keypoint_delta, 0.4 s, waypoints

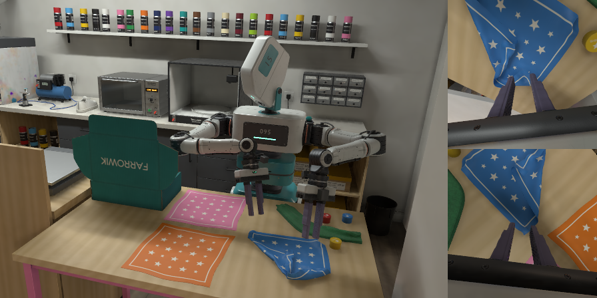R 149 662 1237, 14 90 -41, -90 -6 -44, 32. L 314 641 1052, -10 94 -32, 90 22 37, 33. Base. Camera 747, 1 32 95, 100 -4 0

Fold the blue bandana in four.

R523511514465489454454493501 L544516576508493481499509528
